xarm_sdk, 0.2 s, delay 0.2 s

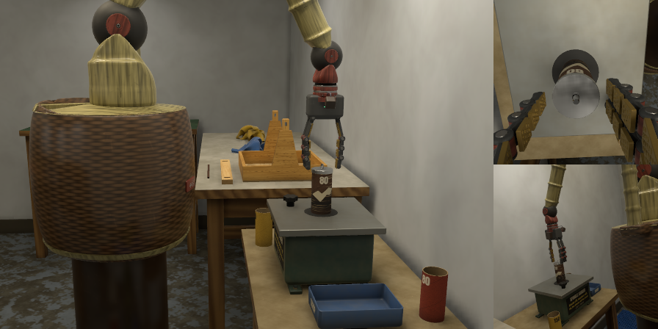R 511 200 312, -1 0 -100, -96 -28 1, 71. Base. Camera 596 -1128 574, -21 96 -20, 98 22 0
arm.set_servo_cartesian([510.6, 200.2, 311.8, 179.6, 0.1, -73.9])
arm.set_gripper_position(460)
base.move(0.0, 0.0, 0.0)

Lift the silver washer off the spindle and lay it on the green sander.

arm.set_servo_cartesian([511.2, 200.3, 304.6, 179.6, -0.4, -73.9])
arm.set_gripper_position(325)
base.move(0.1, 0.1, 0.0)
